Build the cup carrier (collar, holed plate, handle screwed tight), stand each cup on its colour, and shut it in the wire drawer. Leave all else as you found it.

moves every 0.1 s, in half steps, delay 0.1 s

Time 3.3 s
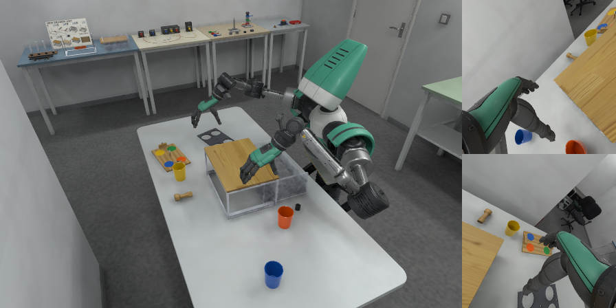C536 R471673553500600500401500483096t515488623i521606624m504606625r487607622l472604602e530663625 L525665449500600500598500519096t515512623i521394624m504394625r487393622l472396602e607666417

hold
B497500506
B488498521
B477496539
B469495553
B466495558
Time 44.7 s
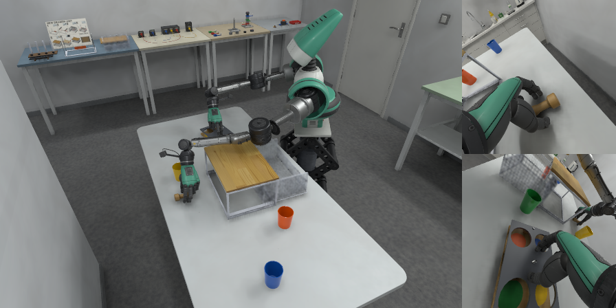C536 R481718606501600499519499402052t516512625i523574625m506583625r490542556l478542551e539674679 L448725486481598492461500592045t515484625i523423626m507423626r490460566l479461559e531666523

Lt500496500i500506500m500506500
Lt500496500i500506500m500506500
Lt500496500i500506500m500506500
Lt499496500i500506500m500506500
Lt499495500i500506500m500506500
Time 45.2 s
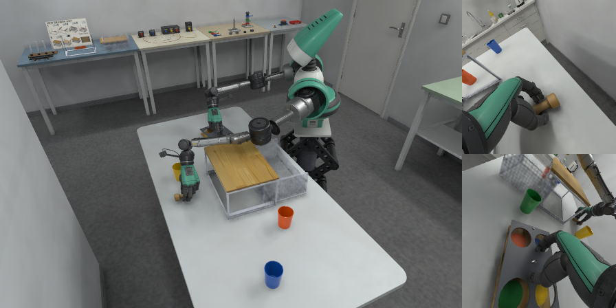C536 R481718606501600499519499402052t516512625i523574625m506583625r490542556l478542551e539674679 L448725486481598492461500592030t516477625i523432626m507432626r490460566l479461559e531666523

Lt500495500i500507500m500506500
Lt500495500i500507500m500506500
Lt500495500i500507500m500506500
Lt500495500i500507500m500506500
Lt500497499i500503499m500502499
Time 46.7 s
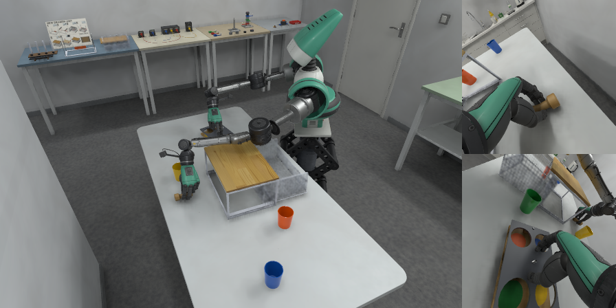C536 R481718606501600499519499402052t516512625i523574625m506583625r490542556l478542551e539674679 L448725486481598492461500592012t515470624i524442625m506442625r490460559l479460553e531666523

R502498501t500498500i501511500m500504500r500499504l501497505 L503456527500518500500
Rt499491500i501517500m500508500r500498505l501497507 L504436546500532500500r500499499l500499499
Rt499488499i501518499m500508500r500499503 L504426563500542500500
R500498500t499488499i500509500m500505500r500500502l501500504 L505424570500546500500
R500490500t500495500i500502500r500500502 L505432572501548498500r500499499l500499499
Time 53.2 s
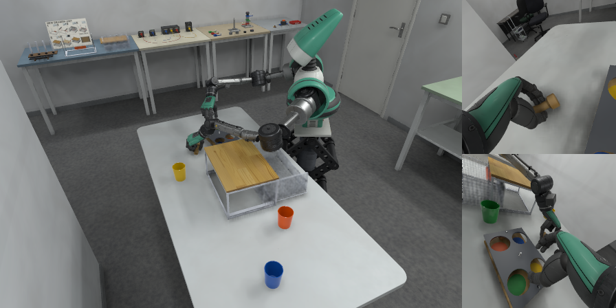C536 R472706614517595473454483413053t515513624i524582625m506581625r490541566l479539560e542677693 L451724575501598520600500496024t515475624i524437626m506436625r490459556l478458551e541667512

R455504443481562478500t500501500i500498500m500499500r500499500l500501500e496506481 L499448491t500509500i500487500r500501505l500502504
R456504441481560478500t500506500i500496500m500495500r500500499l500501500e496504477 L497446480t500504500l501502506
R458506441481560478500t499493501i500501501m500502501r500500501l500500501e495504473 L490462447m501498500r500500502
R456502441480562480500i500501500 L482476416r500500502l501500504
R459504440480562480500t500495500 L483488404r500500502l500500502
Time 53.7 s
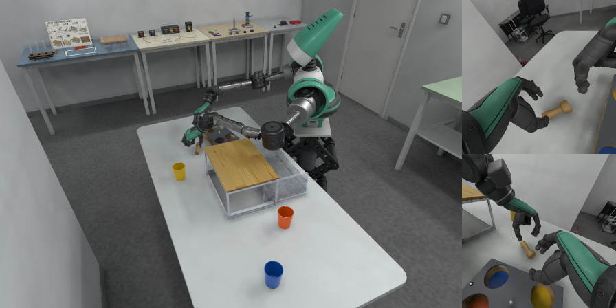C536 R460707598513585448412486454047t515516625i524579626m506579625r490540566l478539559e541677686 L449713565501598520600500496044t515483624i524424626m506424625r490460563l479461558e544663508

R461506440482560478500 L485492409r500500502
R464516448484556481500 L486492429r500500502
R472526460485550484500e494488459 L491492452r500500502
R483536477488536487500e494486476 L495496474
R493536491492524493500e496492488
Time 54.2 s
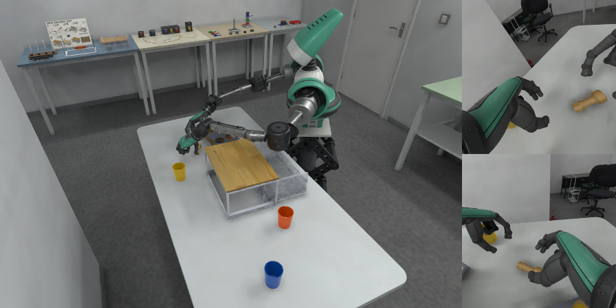C536 R451713585498574433400499501050t515514624i524580625m506580625r490540566l478539560e539675675 L446712548501598520600500496044t515483624i524424626m507424625r490460566l478461559e548661505

R499526497497512497500
R500506500
hold
hold
hold
hold
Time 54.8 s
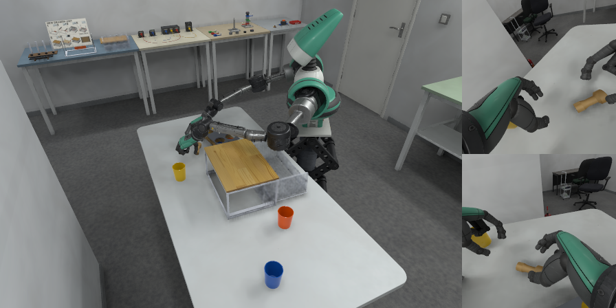C536 R451715585497574433400500504050t515514624i524580625m506580625r490540566l478539560e539675675 L446712548501598520600500496044t515483624i524424626m507424625r490460566l479461559e548661505

hold
R507512503501502498500e499498508
R516526504e501502513
R514536503500502500500e503506510
R507540503500502500500e503510499
R504536501
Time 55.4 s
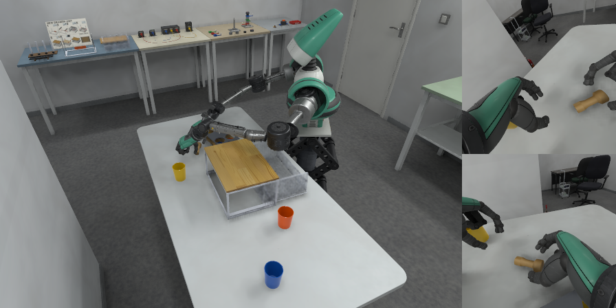C536 R453722586496574433400500506050t515514624i524580625m506580625r490540566l478539560e539676676 L446712548501598520600500496044t515483624i524424626m507424625r490460566l479461559e548661505

R501528498
R501514498
R500504500
hold
hold
Rt500506500i500495500m499495500
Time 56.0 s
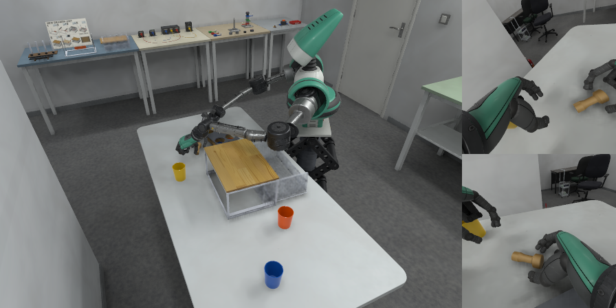C536 R453726586496574433400500506050t515514624i524580625m507580625r490540566l478539560e540678675 L446712548501598520600500496044t515483624i524424626m507424625r490460566l479461559e548661505

hold
Ri500495500
Rt500504500i500495500m500495500
Rt500504500i500495500m500495500
Rt500504500i500495500
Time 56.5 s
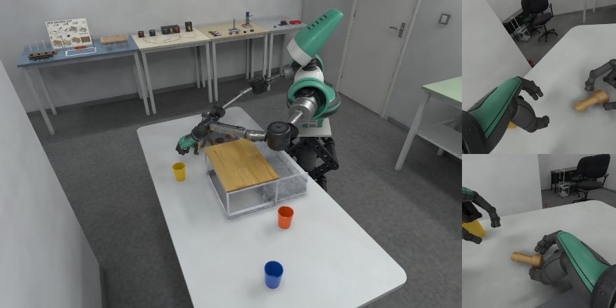C536 R453726586496574433400500506036t515522624i524572625m507574625r490540566l478539560e540678675 L446712548501598520600500496044t515483624i524424626m507424625r490460566l479461559e548661505

Rt500504500i500495500m499495500
Rt500504500i500495500
Rt500504500i500495500m500495500
Rt500499500i500500499m500495500
Ri500501499m500495500
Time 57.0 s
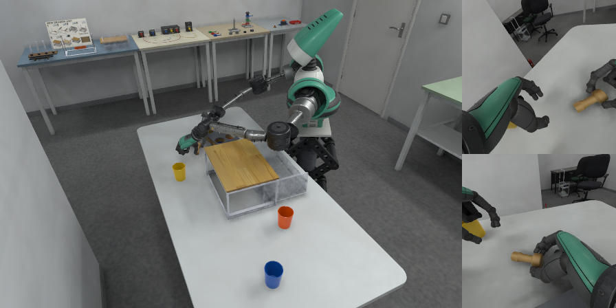C536 R453726586496574433400500506028t515524625i524567626m507568625r490540566l478539560e540678675 L446712548501598520600500496044t515483624i524424626m507424625r490460566l479461559e548661505

Rm500495500
Rm500495500
Rt500507499i500499500m499499499
Rt501515496i499496499m499497498r500500498l501500498
Rt502522494i499492498m499493496r500500497
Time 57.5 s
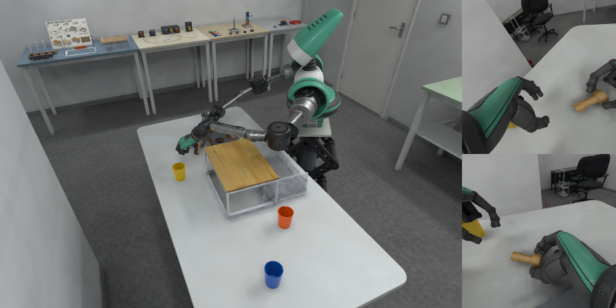C536 R453726586496574433400500506026t516526624i524568625m506566625r490540565l479539559e540678675 L446712548501598520600500496044t515483624i524424626m507424625r490460566l479461559e548661505

Ri499492498m499491497l501500497
Rt501518495r500500497
Rt500517495i499492498m500490497r500500497l501500498
Rl501500498
Rr500500497l500500498
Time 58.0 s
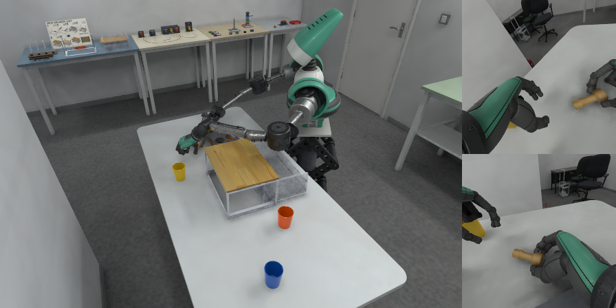C536 R453726586496574433400500506024t516527624i524566624m507566625r490540561l479539555e540678675 L446712548501598520600500496044t515483624i524424626m507424625r490460566l479461559e548661505

R503492503504500501500 L500498500
R509478505507498503500r500501497l500500498
R518460509518492504500t499514496i499494499m499492497l500501498 L500496500
R530446516531488508500t499511497i499496499m499493498r500501498l500501498
R537442520543484512500t499513497i499495499m500492498r500501499 L504498506501508503500
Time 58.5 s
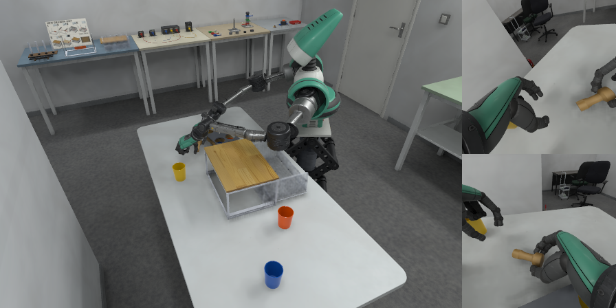C536 R456719589496582443400496502024t516527624i524567625m506566625r490541557l479540552e539673680 L446711548501598520600500496044t515483624i524424626m507424625r490460566l479461559e548661505

R538448519546482513500t500515496i499494498m500491497r500501499l500501499e487436518 L509498516505524504500
R535454515549482512500t500518495i499493498m500490496 L513496528507542505500
R531460514549482512500r499501499l500501499 L514494537511554506500
R530464511549482512500r499501499 L515494544512562507500
R528462511547484511500r499502499 L515490544512564507500
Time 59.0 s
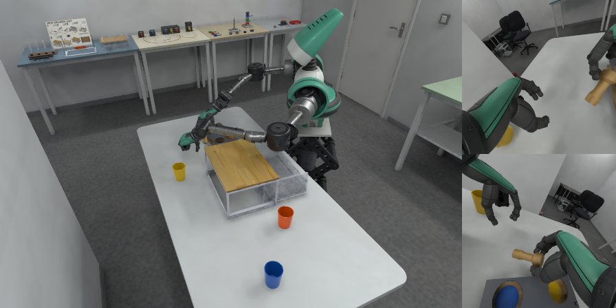C536 R465708595491598482402487482024t515527624i524566625m506566625r490542556l478542551e536658682 L449710556506596526591506458044t515483624i524424626m507424625r490460566l479461559e547663506

R530462511547484511500 L517490547512564509500
R530464511547482511500 L517490547512564509500
R529466513549482512500 L517490547512564509500e457514541
R529466513546482513500 L517490547512564509500
R529466513546484513500e500482483 L515492544510562508500
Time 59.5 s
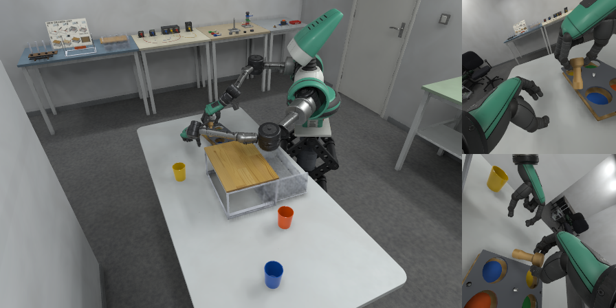C536 R472698599479595522408489462024t515527624i524566625m506566625r489543556l478542551e536646678 L454708569516594530552518416044t515483624i524424626m507424625r490460566l479461559e537668516

R529468513546484513500e499502485 L515492544511560506500
R533482515545484511500e499516491 L514492537509552505500
R537502520543486510500e499526497 L510492530507540505500
R536520522537488510500e498536499 L506496517503524503500
R532528518527490508500e500538506 L503498508502510501500
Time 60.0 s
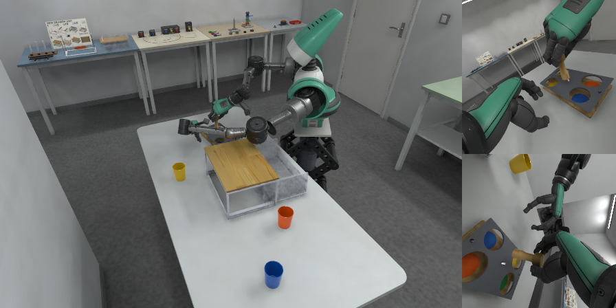C536 R480695605464577553415497447024t515527624i524566625m506566625r489543556l478542551e535650676 L457706578523593529513527404044t515483624i524424626m507424625r490460566l479461559e527668530

R523524513516494504500t498514496i499494498m500492497e500530504
R511512506t498511497i499496499m500493498
R502504501502500501500
hold
hold
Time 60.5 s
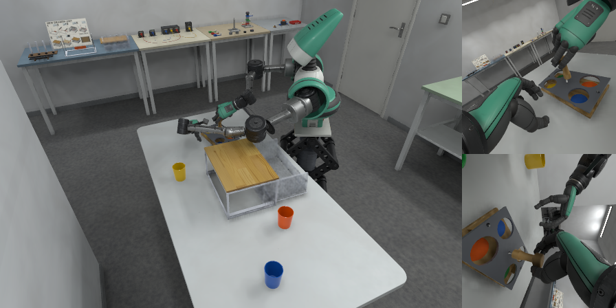C536 R483698607461572557417500445024t514527624i524566625m506566625r489543556l478542551e535654677 L457706578524593529512527404044t515483624i524424626m507424625r490460566l479461559e527668530

L500500500
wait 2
R500500500506500502500
R499502497509500504500e500512487
R497504497509500504500e500518487
R497504497507500505500e500516487
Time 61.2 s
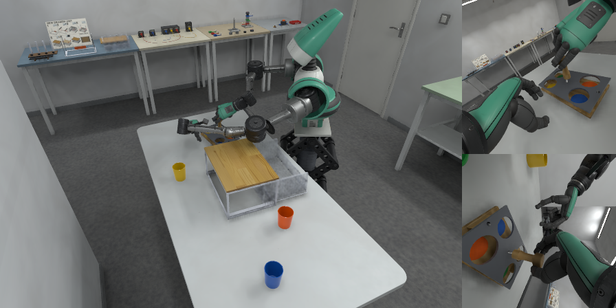C536 R482699607460568561417501445024t514527624i524566625m506566625r489543556l478542551e535656675 L457706578524593529512527404044t515483624i524424626m507424625r490460566l479461559e527668531

R498502499505500504500e500510494
R500500500
hold
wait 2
Rt501512497
hold
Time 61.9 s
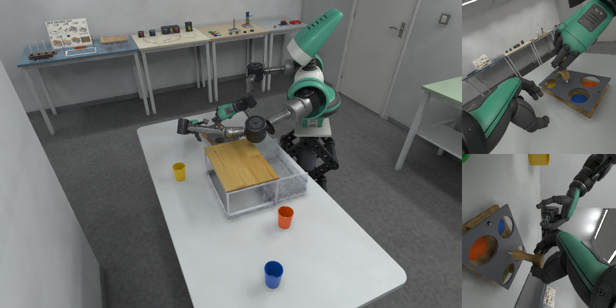C536 R482699607459567562417501445024t514527624i524566625m506566625r489543556l478542551e535657674 L457706578524593529512527404044t515483624i524424626m507424625r490460566l479461559e527668530

hold
hold
Re500510500
R500502500
R500506500e503520499
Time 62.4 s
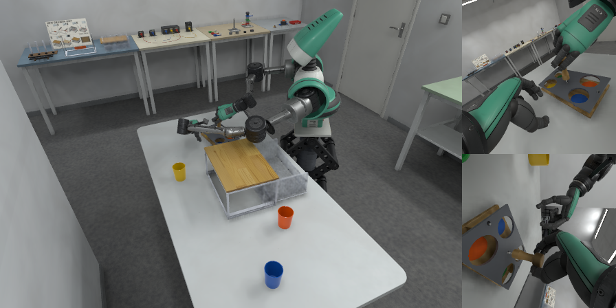C536 R482699607459567562417501445024t515527624i524566625m506566625r489543556l478542551e535659674 L457706578524593529512527404044t515483624i524424626m507424625r490460566l479461559e527668530

R500506500e503520499
R500508500
R500510500
R500508500
R500498500t501514497i499494499m500491497 L500500500
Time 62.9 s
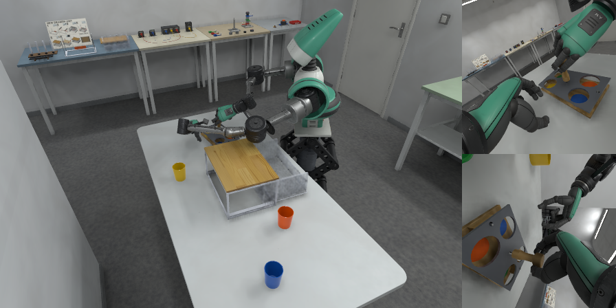C536 R482701607459566562417500445024t514527624i524566624m506566625r489543556l478542551e536662673 L457706578524593529512527404044t515483624i524424626m507424625r490460566l479461559e527668530

Rt502515496m500490496
hold
Ri499494498
R502500501
hold
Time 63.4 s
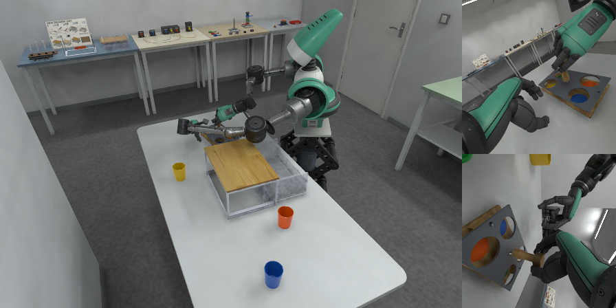C536 R482701607459567562417501445023t515527624i524565624m506566625r489543556l478542551e536662674 L457706578524593529512527404044t515483624i524424626m507424625r490460566l479461559e527668530

Rt500511497i499496499m500492497
R502496501i499497499m500493497
R502494501
R502494501504500500500
R504496501509500499500
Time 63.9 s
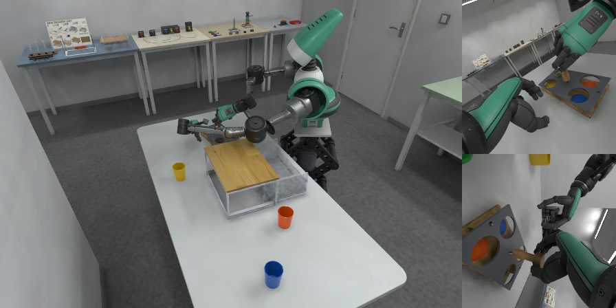C536 R482700607459565564417502445024t515527624i523565624m506566624r489543556l478542551e536661673 L457706578524593529512527404044t515483624i524424626m507424625r490460566l479461559e527668530

hold
hold
R501500498
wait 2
R500502500
R501506498
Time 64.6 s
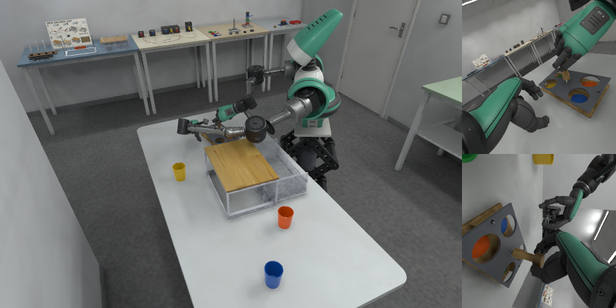C536 R483700607459564565417503445024t515527624i523566624m506566624r489543556l478542551e536661672 L457706578524593529512527404044t515483624i524424626m507424625r490460566l479461559e527668530

R501510498501500503500
R500510500
R500510500500500500500i499496499
R500498500t501514497i499495499m500491497
Rt502514497
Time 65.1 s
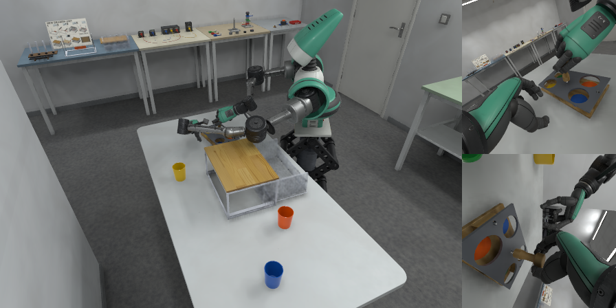C536 R483701606459564565417503445023t513527624i523564624m506566624r489543556l478542551e536662672 L457706578524593529512527404044t515483624i524424626m507424625r490460566l479461559e527668530

hold
hold
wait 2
R502496501t501510498i500497499m500492498
R501494503
R499494502506500500500
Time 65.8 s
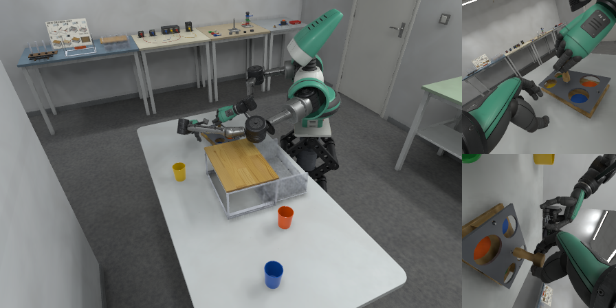C536 R483701607459564565417503445023t515527624i523565624m507566625r489543556l478542551e536661672 L457706578524593529512527404044t515483624i524424626m507424625r490460566l479461559e527668530

R500498500511500500500t500511497
hold
hold
R499498502
hold
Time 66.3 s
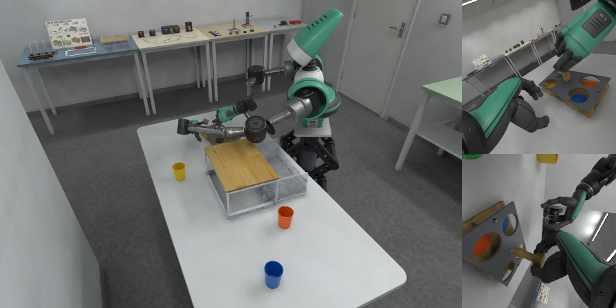C536 R483700607459561568417505445023t515527624i523565624m507566625r489543556l478542551e536661671 L457706578524593529512527404044t515483624i524424626m507424625r490460566l479461559e527668530

hold
hold
R500502500
R500506500
R500510500501500503500
R501510498e501514496
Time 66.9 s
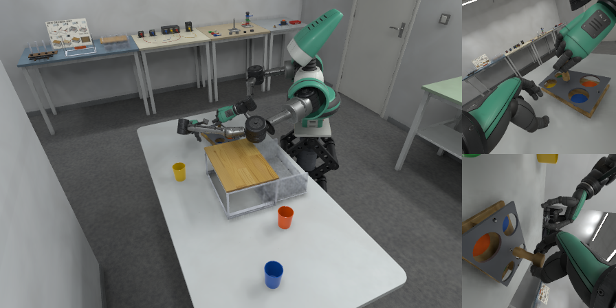C536 R482701607459561568417505445023t515527624i523565624m507566625r489543556l478542551e536661671 L457706578524593529512527404044t515483624i524424626m507424625r490460566l479461559e527668530

R501510498500500500500e503520499
R502498501t501513497m499491496e499494502
Rt502513497
Rt502513497i499496499m499491496
R500500500
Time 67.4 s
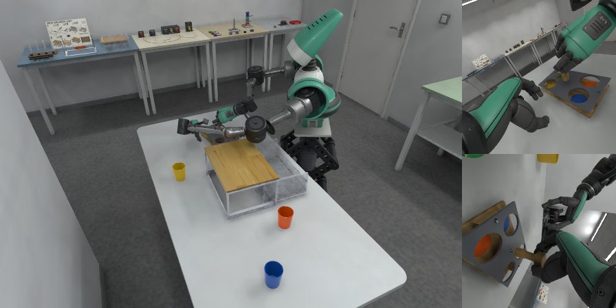C536 R482701607458560568417505445021t514528624i523564624m506564624r489543556l478542551e536661670 L457706578524593529512527404044t515483624i524424626m507424625r490460566l479461559e527668530

hold
hold
R502496501t501510498m500492498
R502492501
R504494501502500501500
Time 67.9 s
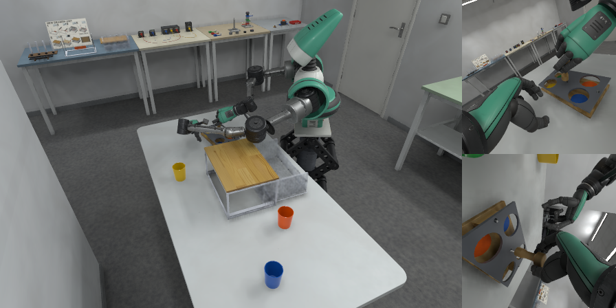C536 R483700607458560568417505445021t514528624i523563624m506564625r489543556l478542551e536661671 L457706578524593529512527404044t515483624i524424626m507424625r490460566l479461559e527668530

R504498500
R503500499502500501500t501512497i500497500
hold
hold
R502500501
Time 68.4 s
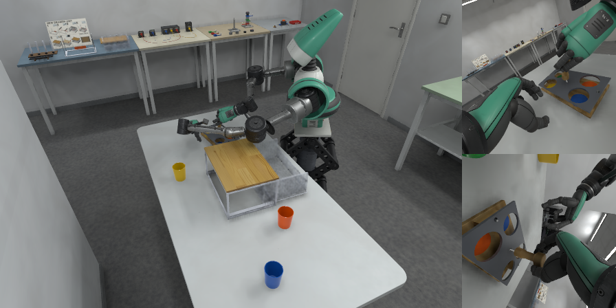C536 R483700607458559569417505445021t514528624i523564625m506564625r489543556l478542551e536661670 L457706578524593529512527404044t515483624i524424626m507424625r490460566l479461559e527668530

R502504501e502512501
R502508501e503520499
R500510500e503522499
R499510502e503518499
R499508502
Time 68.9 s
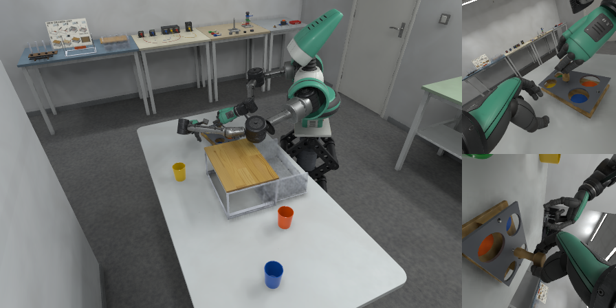C536 R483702607458559569417505445021t514528624i523563625m506564625r489543556l478542551e536665670 L457706578524593529512527404044t515483624i524424626m507424625r490460566l479461559e527668530

R500508500
R500510500
R500510500
R500510500t501513497i500496499m499491496
R500498500t502515496i500494498m499490496
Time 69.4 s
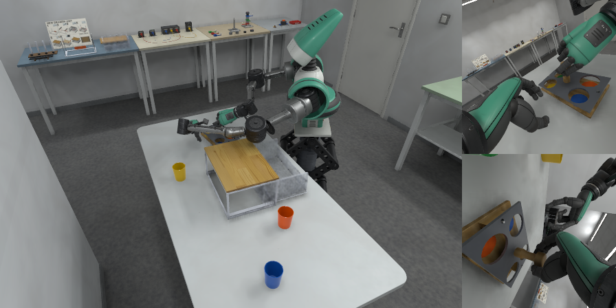C536 R483705607458559569416505445016t514531623i523563624m506561624r489543556l478542551e537666670 L457706578524593529512527404044t515483624i524424626m507424625r490460566l479461559e527668530

R503494499t501512497i499493498
Rt500505499i499492498m500498500
hold
Rt499502500i499494499m500499501
Rt500504499m500498500
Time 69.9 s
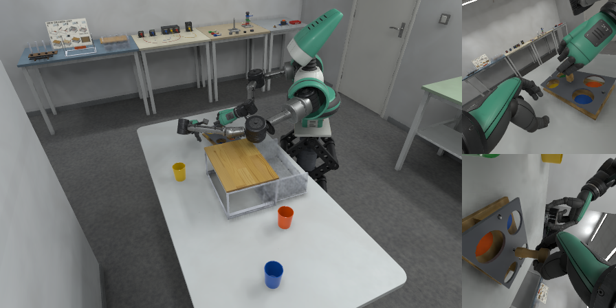C536 R483704607458559569417505445001t515539622i523557623m506554622r489543556l478542551e537666670 L457706578524593529512527404044t515483624i524424626m507424625r490460566l479461559e527668530

Rt500503500i500496499m500499501
R502498501498500499500t501500501i500498500m500502502
R501498503496500499500
R500500504494500500500t501502500m500500501
R500500506489500500500t500504499i500496499
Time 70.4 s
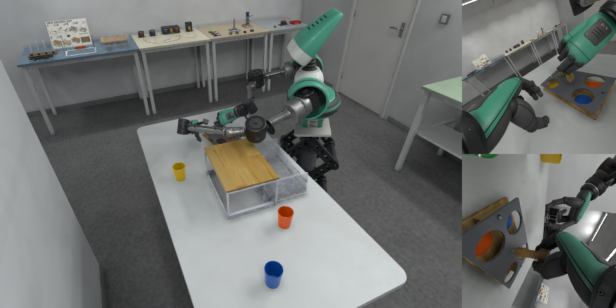C536 R483704607458561567417504445004t515537624i523558624m506555624r489543556l478542551e537666671 L457706578524593529512527404044t515483624i524424626m507424625r490460566l479461559e527668530

R500498506487500500500
R502498507487500500500m500499499
R501500509487500500500
R501500509487500501500i499496499
R500500506489502500500
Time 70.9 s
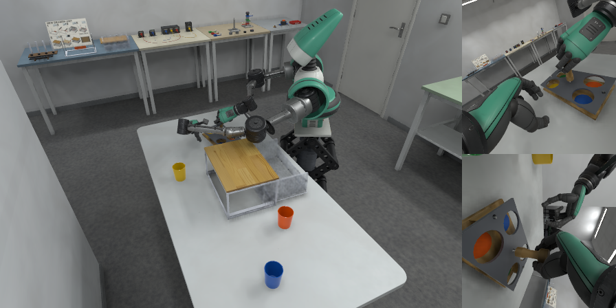C536 R483704609458569560417497445003t514537623i523557624m506553623r489543556l478542551e537668677 L457706578524593529512527404044t515483624i524424626m507424625r490460566l479461559e527668530

R500500504492500499500
R500500504494500500500
R501500503496500500500
hold
hold
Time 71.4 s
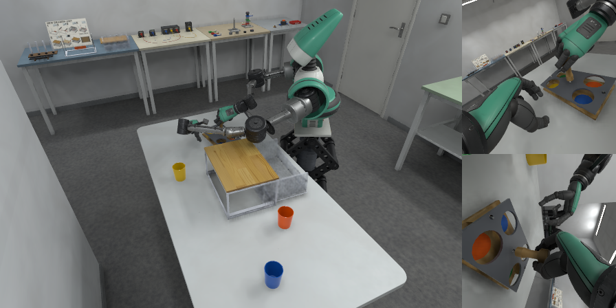C536 R483705610458572556417494445003t514537623i523557624m506553623r489543556l478542551e538669680 L457706578524593529512527404044t515483624i524424626m507424625r490460566l479461559e527668530

hold
R500496500
R500494500
hold
R499498497
hold
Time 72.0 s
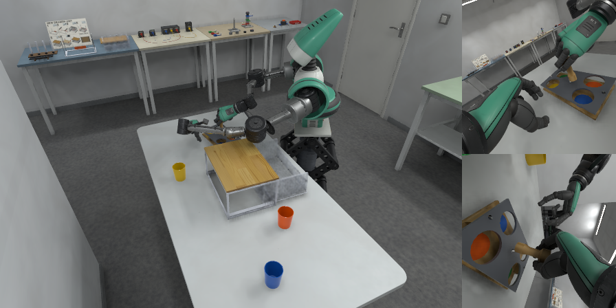C536 R483704609458571556417495445001t514538623i523556624m506553623r489543556l478542551e537669679 L457706578524593529512527404044t515483624i524424626m507424625r490460566l479461559e527668530

hold
hold
R500498500502500501500
R500498500504500501500
R500498500507500503500
R500498500510500502500
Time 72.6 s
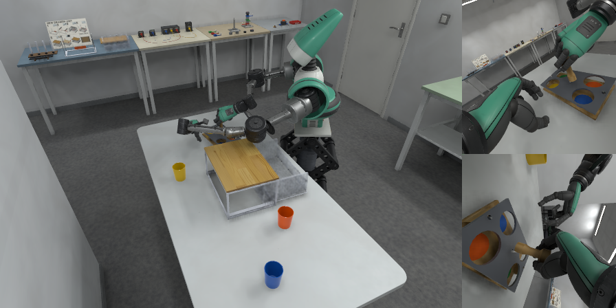C536 R483704609458569558417495445001t514538623i523556624m506553623r489543556l478542551e537669678 L457706578524593529512527404044t515483624i524424626m507424625r490460566l479461559e527668530

R500496500514500503500
R497498501516500504500
R498498499516500504500
R498500499516500504500
R500502500516500504500
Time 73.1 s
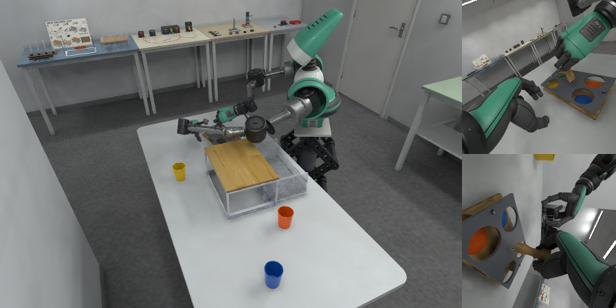C536 R482703610456558568417501445001t514538623i523556624m506553623r489543556l478542551e537667674 L457706578524593529512527404044t515483624i524424626m507424625r490460566l479461559e527668530

R500502500512500502500
R500500500508500501500e503510493
R500500500506500502500e504518495
hold
hold
